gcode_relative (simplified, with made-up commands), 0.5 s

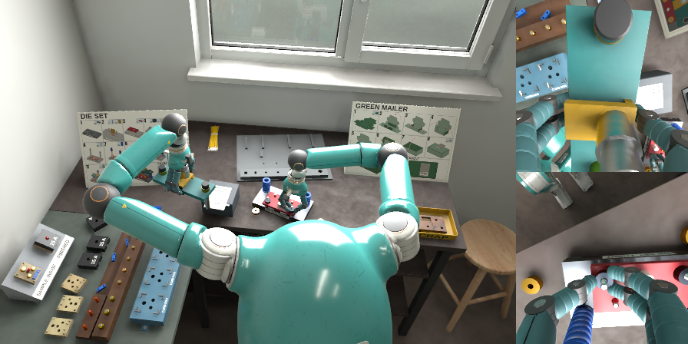R 465 -45 799, -2 2 -100, 56 83 1, 11, tips 0 -14 145, 12 14 146, -12 14 146. L 455 334 989, 0 0 -100, 84 -54 1, 65, tips 0 41 145, 12 -41 146, -12 -41 146. Base. Camera -543 214 1979, 71 -9 -69, -12 -99 1

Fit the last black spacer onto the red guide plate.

T1 G91 G1 X0.3 Y-0.6 Z0.4 A0.0 B0.0 C0.0 S15.2
T1 M100 (thumb) 0.0 -9.0 3.2
T1 M100 (index) 0.0 7.7 2.3
T1 M100 (middle) 0.0 7.5 1.6
T2 G91 G1 X0.0 Y0.0 Z0.0 A0.0 B0.0 C0.0 S50.0
